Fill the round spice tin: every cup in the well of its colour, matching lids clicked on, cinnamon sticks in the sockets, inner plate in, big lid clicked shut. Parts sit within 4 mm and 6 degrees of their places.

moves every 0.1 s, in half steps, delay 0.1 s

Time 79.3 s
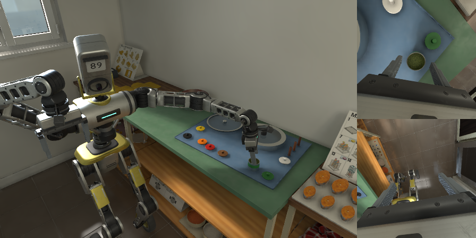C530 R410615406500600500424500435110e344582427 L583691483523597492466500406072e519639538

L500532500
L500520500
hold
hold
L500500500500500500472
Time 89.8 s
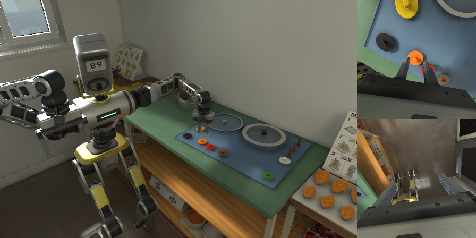C530 R410615406500600500424500435110e344581426 L526692542500600501593501463034e492636605

L499508498
hold
hold
L500500500
hold
L498506501
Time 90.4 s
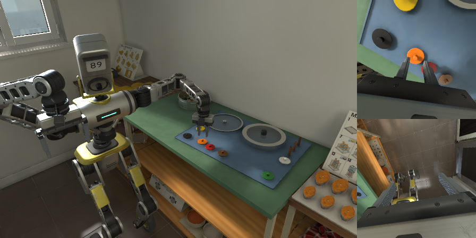C530 R410615406500600500424500435110e344581426 L526694540500600500593500463034e493636604

L496516500
L496528500
L497536499
L498534501e498504501
L500522500e499508498
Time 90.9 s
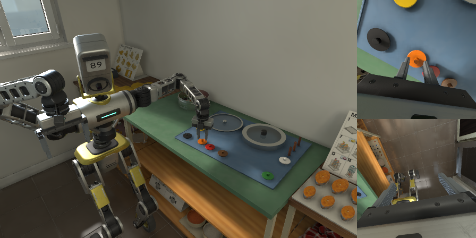C530 R410615406500600500424500435110e344581426 L525700540500600501593501463034e494636604

L500510500
L500504500
L500502500
hold
L500500500500502500473
hold
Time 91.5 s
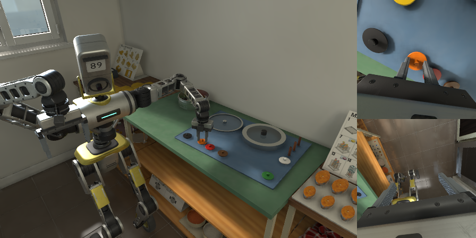C530 R410615406500600500424500435110e344581427 L525703540500600500593500463034e494637604

hold
hold
L500490500
L501474502
L507454517
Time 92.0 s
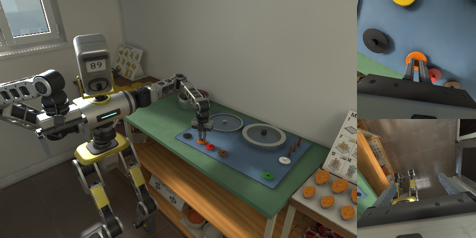C530 R410615406500600500424500435110e344581427 L525703540500600501593500462012e494637604

L515436541
L522434567
L528446586500498500500
L529462599e447512533
L525476607
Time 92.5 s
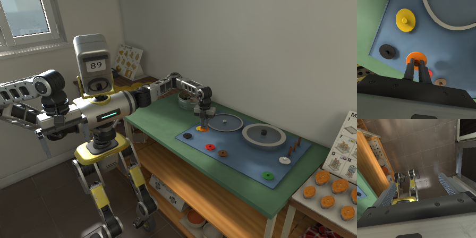C530 R410615406500600500424500435110e344581427 L530687553500600500593500463012e485637610

L521486611
L514492611
L508494612
L503494611e459504515
L497494612
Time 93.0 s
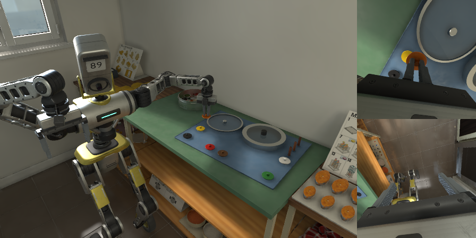C530 R410615406500600500424500435110e344581426 L534683583500600500593500463012e471638617

L493494612e456484514
L486494610e460476513
L479494611e463486509
L474494609e466494506
L467494607e466498506
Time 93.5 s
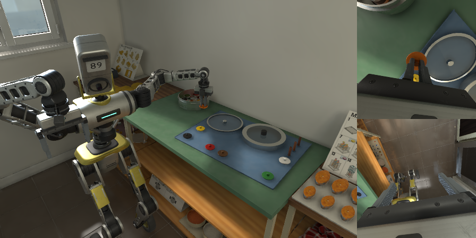C530 R410615406500600500424500435110e344581427 L532681613500600500593500463012e460635620

L462494605
L457494603
L452496598
L450500593e477502503
L456508577
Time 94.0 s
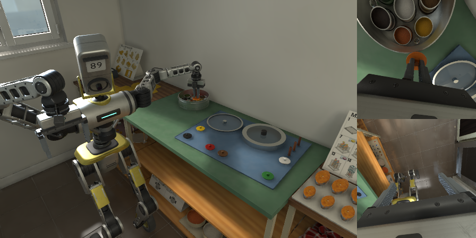C530 R410615406500600500424500435110e344581427 L521680642500600500593500463012e452634622

L470518552
L482520529
L492514512
L499508503
hold
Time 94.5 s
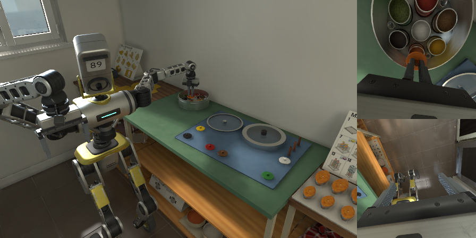C530 R410615406500600500424500435110e344581426 L513683654500600500593500463012e449635622

hold
hold
L503514501
L503528501
L501538502
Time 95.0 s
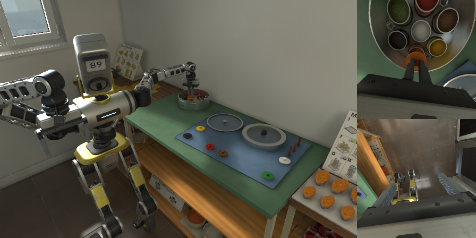C530 R410615406500600500424500435110e344581426 L513685654500600500593500463012e449636622

L501540502
L500536500
L500528500
L498520501
L500518500
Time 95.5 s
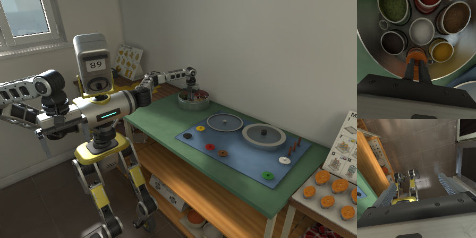C530 R410615406500600500424500435110e344581426 L514694655500600500593500463012e449640622

L500518500
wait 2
L500510500
L500502500498502501512
L500500500
L500500500500500500500
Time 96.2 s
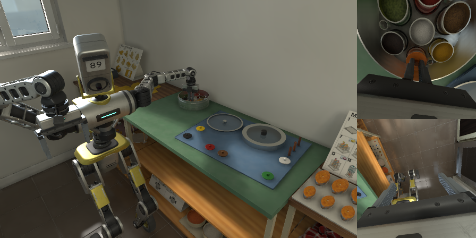C530 R410615406500600500424500435110e344581426 L514694655500600500593500462018e449640622

hold
L500496500e503504501
L500482500e503502501
L503464497e503490501
L509440485500504500500
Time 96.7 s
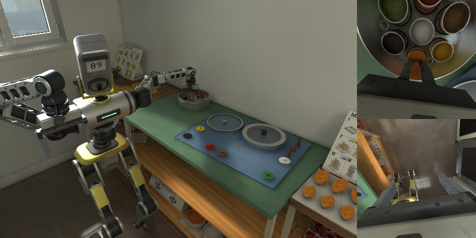C530 R410615406500600500424500435110e344582427 L513694655500600500593500463024e449640622

L520424470502510499500
L536432446504516498500
L550452427506520498500
L556472416507524497500e525492498
L558486411507526497500e533502497
